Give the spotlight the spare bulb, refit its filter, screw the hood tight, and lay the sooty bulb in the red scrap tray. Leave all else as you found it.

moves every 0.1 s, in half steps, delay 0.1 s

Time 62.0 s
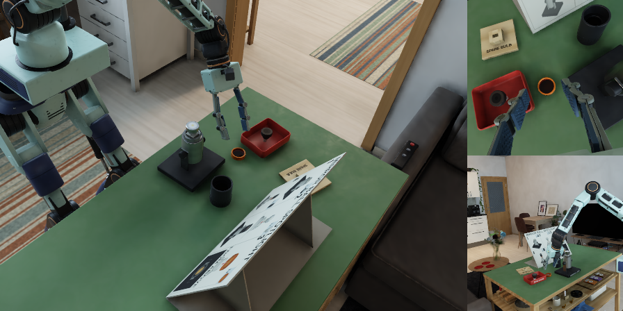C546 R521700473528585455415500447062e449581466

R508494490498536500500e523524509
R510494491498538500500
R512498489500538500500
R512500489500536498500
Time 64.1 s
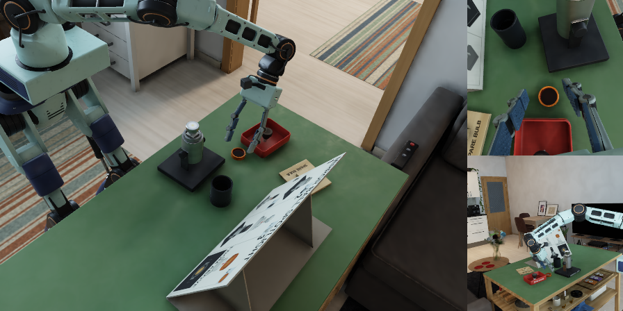C546 R526707468471585456416500554065e469612477

R500506500500506500500
R500512500500510500497
R500520502500516500500
R500526502500522498497
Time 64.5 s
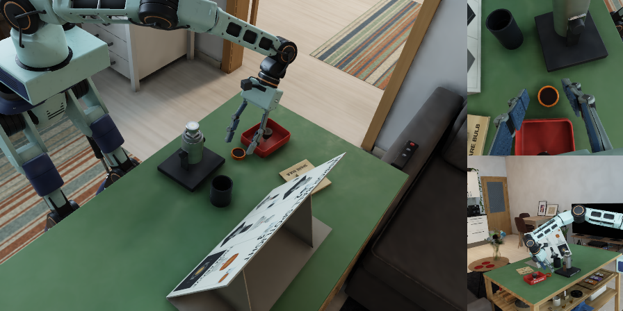C546 R526709468468585457419500559062e469614477

R500528500500524500500
R500526500500522500500
R500520500500516500500
R500514500500510498500
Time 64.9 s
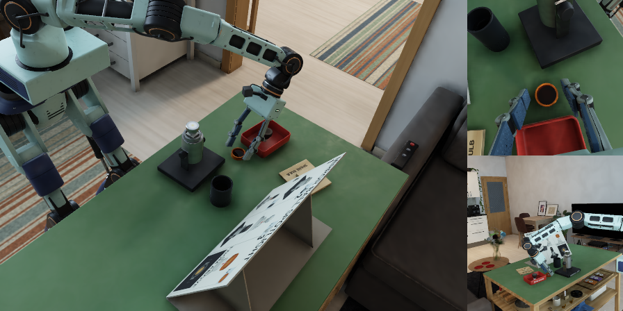C546 R526715468461585464431499573060e472624480

R500506500500506500500
hold
hold
R500500500498498499460
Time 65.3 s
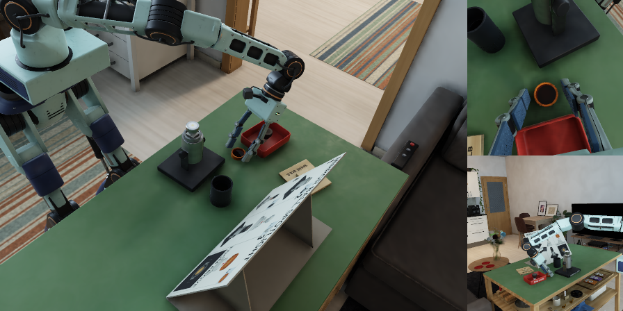C546 R526716468460585465433499575060e472625480

R500500500498500499460
R500500500500500500460
R500500500500500500460
R500500500500500500490
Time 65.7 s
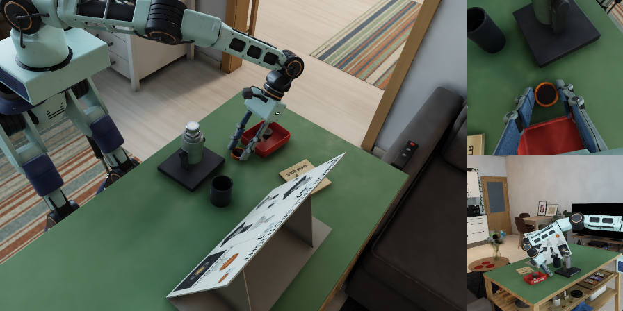C546 R526716468461585464433500574042e472625480

R500500500500500500490
R500500500500500500490
R500492500
R500484500
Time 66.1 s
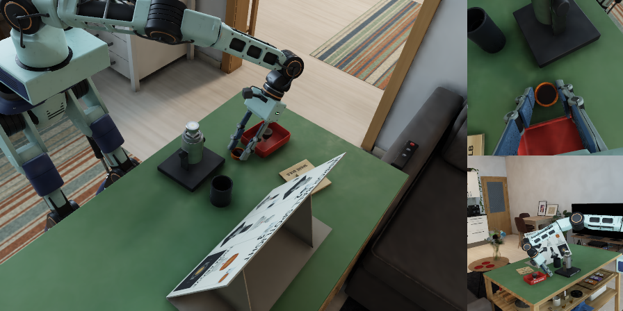C546 R526715468461585464433501574041e472624480

R500472500
R500464500500498500500
R500462500500490502500
R500466500500480502500
